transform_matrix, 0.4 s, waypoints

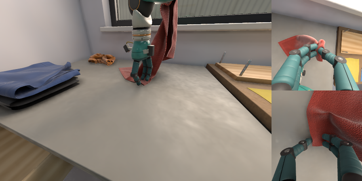R 535 84 819, 8 -3 -100, 92 -38 8, 29, tips 0 -23 145, 12 23 147, -12 23 147. L 653 14 1101, 42 -19 -88, -3 -98 20, 0, tips 0 11 146, 12 -6 146, -12 -6 147. Base. Head 14 32. Camera 189 22 979, 83 21 -52, 25 -97 0
right matrix: 0.379 0.922 0.075 0.535 0.926 -0.378 -0.030 0.084 0.001 0.081 -0.997 0.819; gripper: 0.029; thumb: 0.000 -0.023 0.145; index: 0.012 0.023 0.147; middle: -0.012 0.023 0.147
left matrix: 0.905 -0.033 0.424 0.653 0.054 -0.980 -0.192 0.014 0.422 0.197 -0.885 1.101; gripper: 0.000; thumb: 0.000 0.011 0.146; index: 0.012 -0.006 0.146; middle: -0.012 -0.006 0.147
base: 0.000 0.000 0.000
head: 0.250 0.550

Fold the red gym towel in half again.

right matrix: 0.379 0.923 0.075 0.539 0.926 -0.377 -0.030 0.082 0.001 0.081 -0.997 0.816; gripper: 0.015; thumb: 0.000 -0.016 0.145; index: 0.012 0.015 0.147; middle: -0.012 0.015 0.147
left matrix: 0.905 -0.033 0.424 0.653 0.055 -0.980 -0.193 0.014 0.422 0.198 -0.885 1.101; thumb: 0.000 -0.022 0.125; index: 0.012 0.018 0.133; middle: -0.012 0.019 0.132
head: 0.252 0.549
